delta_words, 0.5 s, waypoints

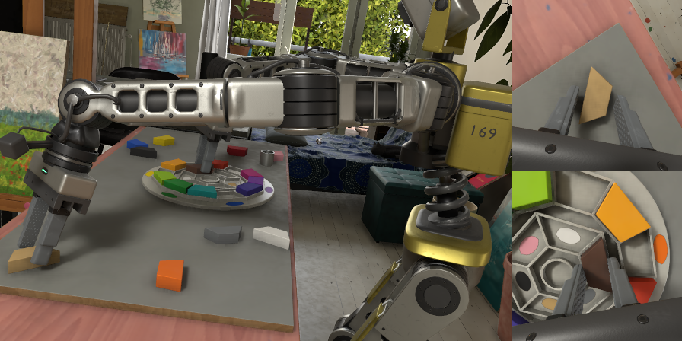R -79 320 1076, -13 99 -1, -45 -5 89, 28. L -263 331 619, -25 94 -23, -67 0 74, 43. Base. Camera 1266, 4 29 96, 99 -12 0

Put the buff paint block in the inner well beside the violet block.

R up 4 open 15 L up 6 tipaway 0 close 18 B500500500
